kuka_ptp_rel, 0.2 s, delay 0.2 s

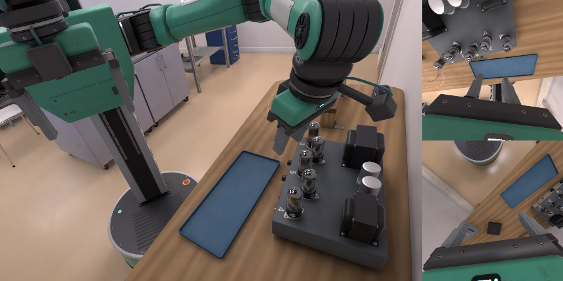R joints 111 8 -89 79 110 -97 72, 575 57 353, 0 0 -100, 0 100 0, 110. L joints 102 42 -103 67 110 -102 -143, 666 360 217, -28 -7 -96, 21 -98 1, 42. Torso joints 604. Camera 942 134 506, -77 22 -60, 39 90 -18

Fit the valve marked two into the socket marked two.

END
